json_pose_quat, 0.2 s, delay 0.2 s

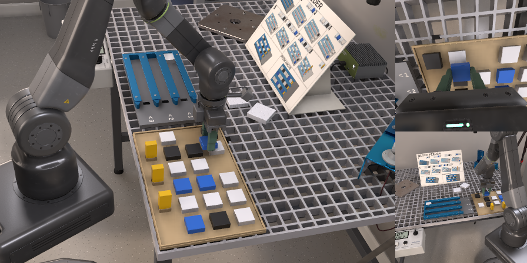R 450 -149 912, 0 0 -100, -45 -90 0, 39. Camera -274 -863 1771, 53 56 -63, 76 -65 6
{"arm": {"position": [0.450, -0.149, 0.912], "rotation": [0.001, 0.973, -0.229, 0.002], "gripper": 0.039}}

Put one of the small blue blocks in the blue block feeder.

{"arm": {"position": [0.456, -0.050, 0.911], "rotation": [-0.002, 0.974, -0.229, 0.002], "gripper": 0.001}}
